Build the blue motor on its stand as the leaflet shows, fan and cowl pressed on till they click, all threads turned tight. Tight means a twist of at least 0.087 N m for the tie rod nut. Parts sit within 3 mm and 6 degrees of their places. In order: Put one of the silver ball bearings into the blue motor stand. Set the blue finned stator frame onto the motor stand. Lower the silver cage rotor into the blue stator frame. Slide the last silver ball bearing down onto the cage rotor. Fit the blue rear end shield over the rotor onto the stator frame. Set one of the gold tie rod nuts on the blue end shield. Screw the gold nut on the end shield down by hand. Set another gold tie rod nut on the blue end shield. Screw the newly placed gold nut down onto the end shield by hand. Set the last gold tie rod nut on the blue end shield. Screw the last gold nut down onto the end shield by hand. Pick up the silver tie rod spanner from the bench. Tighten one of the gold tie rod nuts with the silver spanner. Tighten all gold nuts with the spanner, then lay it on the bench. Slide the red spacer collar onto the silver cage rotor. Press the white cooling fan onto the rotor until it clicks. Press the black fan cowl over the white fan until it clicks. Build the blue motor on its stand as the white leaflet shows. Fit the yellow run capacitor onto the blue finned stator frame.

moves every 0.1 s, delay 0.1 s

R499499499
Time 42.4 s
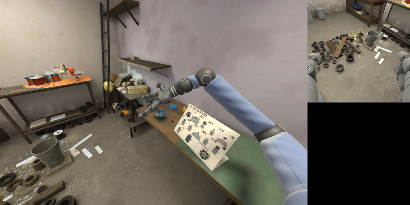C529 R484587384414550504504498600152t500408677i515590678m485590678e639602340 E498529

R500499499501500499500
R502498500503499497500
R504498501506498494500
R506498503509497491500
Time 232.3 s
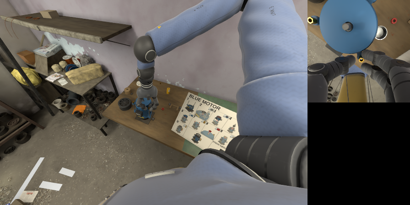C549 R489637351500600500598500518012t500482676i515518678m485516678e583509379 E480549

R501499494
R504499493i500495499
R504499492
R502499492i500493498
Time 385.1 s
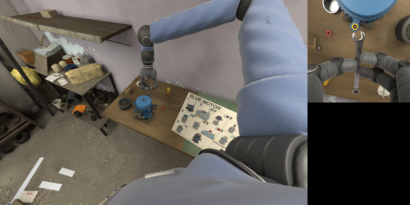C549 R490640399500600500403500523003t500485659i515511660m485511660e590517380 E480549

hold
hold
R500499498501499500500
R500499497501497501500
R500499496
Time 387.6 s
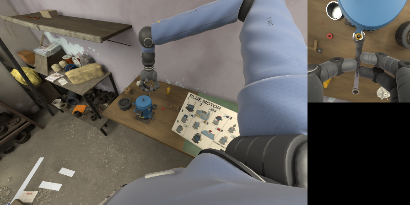C549 R491640395499600501402499521003t500486659i515512660m485511660e592518379 E480549

R500499499500501500500
R502499498500505500500
R503498498500508500500
R503498498500509500500
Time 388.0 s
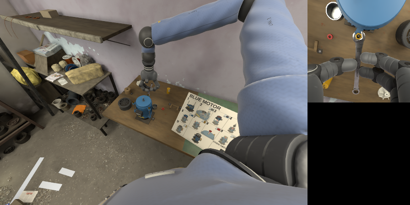C549 R492640395499600501403499526003t500486659i515512660m485511660e593518379 E480549

R503498498500509500500
R503498497500509500500
R503498497500509500500
R504499497500509500500
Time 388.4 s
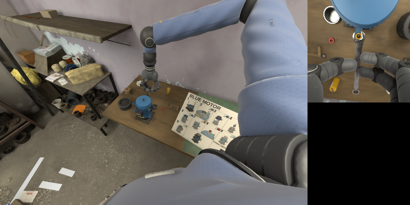C549 R493640394500600501408499539003t500486659i515512661m485511660e595519379 E480549

R504499497500509500500
R503498497500510500500
R503498497500509499500
R503498497500509499500e504499499
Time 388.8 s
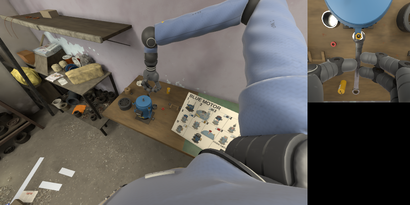C549 R495640393500600501415499552003t500485659i515512661m485511660e596520379 E480549

R499499499500500500500
hold
hold
hold
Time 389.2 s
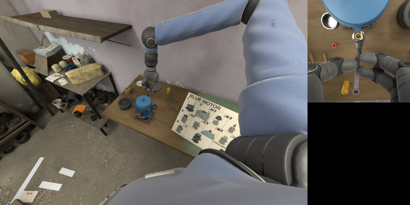C549 R495640394500600501415500553003t500485659i515511660m485511660e596520379 E480549

hold
hold
R500498498
R501498497500503500500
R501498496500506500500e504496498
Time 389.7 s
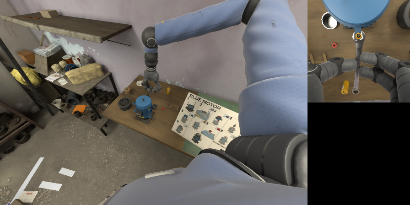C549 R496640393500600501416500555003t500485659i515512660m485511660e597520378 E480549

R501498497
hold
hold
R499498498501501500500
R501499497501504500500
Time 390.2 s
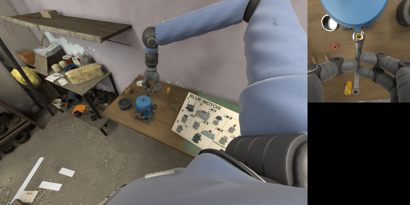C549 R496640393500600501419500558003t500486659i515512661m485511660e597518378 E480549

R502499497500507501500
R498498499500498500500
hold
hold
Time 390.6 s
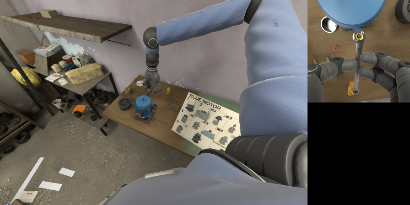C549 R496640393500600501419499559003t500485659i515512660m485511660e596519378 E480549

hold
hold
hold
R501499498500503500500
R502499497500505500500
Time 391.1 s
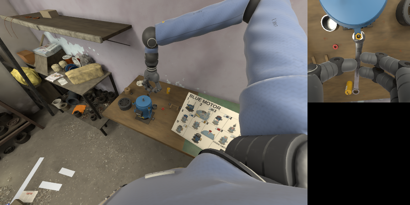C549 R496640393500600501419499559003t500485659i515512660m485511660e597519378 E480549

R501499497500504500500
hold
hold
hold
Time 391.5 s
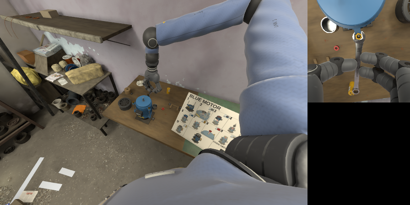C549 R497640392500600501422499563003t500486659i515512660m485511661e597519378 E480549

R501498498500504500500
R502498497500507501500
R502498497500508501500t500504497i500497499m500498499
R503498496500509500500
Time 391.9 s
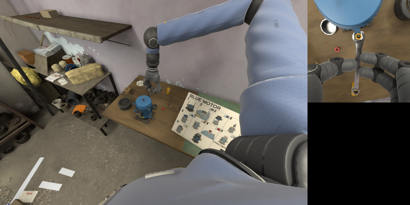C549 R497640392499600501428499569003t500485659i515511661m485511661e599520378 E480549

R503498496500509500500e503499498
R502498496500508500500e504499498
R499498499500499500500e502503500
hold
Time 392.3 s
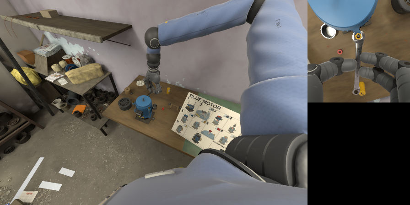C549 R498640391499600501434499575003t500485659i515512661m485511661e600520377 E480549

hold
hold
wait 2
R500499497500503500500
R501499496500506499500
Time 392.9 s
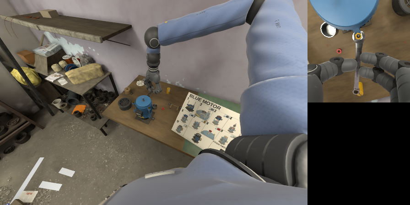C549 R498640391499600501434499575003t500486659i515512661m485511661e600520377 E480549

hold
hold
hold
R500499498501502500500
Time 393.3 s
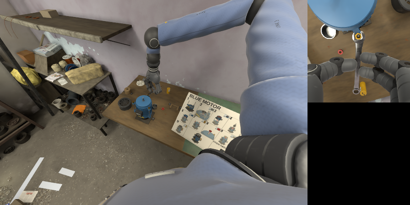C549 R499640391500600501436500577003t500486659i515512661m485511661e600520377 E480549

R502499497501506500500
R502498496500508500500
R502498496500509500500
R499499500500497500500
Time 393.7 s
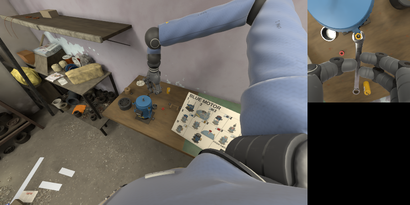C549 R499640390500600501445499584003t500485659i515511661m485511661e601521377 E480549

hold
hold
hold
hold
R499498498
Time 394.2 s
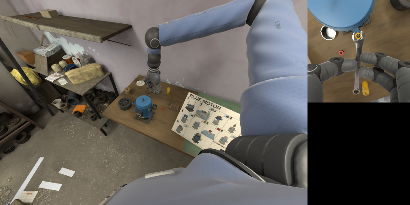C549 R499640390500600501440499580003t500486659i515512661m485511661e601521377 E480549

R499498498500502500500
R500498497500504500500
R501499496500505500500
hold
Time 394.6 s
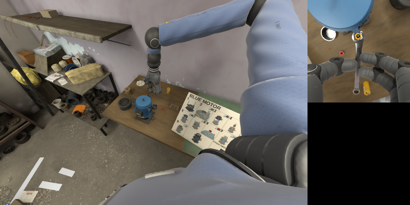C549 R499640390500600501443499582003t500485659i515511661m485511661e601521377 E480549

hold
hold
R500498497501503499500
R501498496501505499500
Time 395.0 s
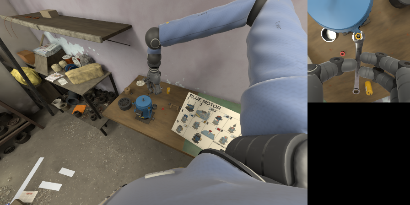C549 R499640390500600501445499584003t500486659i515512661m485511661e601521377 E480549

R501498496500506500500
R501499496500507500500
R501499495500507500500e502500499
R501498495500506500500
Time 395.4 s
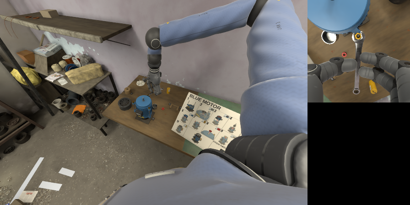C549 R500640389500600502454499589003t500486659i515511660m485511661e602521377 E480549

R500498496500504500500
R499498499500500500500
R499498499500498500500
hold
